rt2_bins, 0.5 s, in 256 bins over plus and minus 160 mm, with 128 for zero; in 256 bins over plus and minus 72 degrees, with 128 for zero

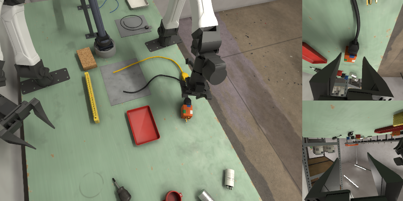R 360 -322 124, 78 52 -34, -59 80 -14, 75. L 413 220 65, 39 -21 -90, 52 85 2, 57. Camera 615 -123 696, -35 26 -90, 45 89 9

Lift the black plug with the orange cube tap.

0 128 128 128 128 128 128 0 129 127 120 128 130 128 86
